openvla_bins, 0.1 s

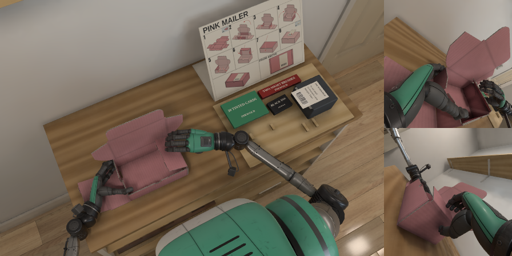R -58 69 1223, -80 11 58, -59 -9 -80, 52, tips 15 13 124, 21 80 125, 4 80 125, -13 81 122, -27 83 110. L -229 156 1207, 88 -36 31, 47 76 -45, 96, tips 31 18 119, 22 -115 119, 4 -113 122, -13 -114 117, -26 -104 102. Base. Camera 2004, 1 -44 -90

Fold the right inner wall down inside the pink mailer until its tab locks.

127 128 129 134 135 128 109 128 130 128 128 127 128 128 128 128 128 126 128 128 125 128 128 128 128 128 128 128 255 128 128 128 128 128 128 128 128 128 128 128 128 128 128 128 128 128 128
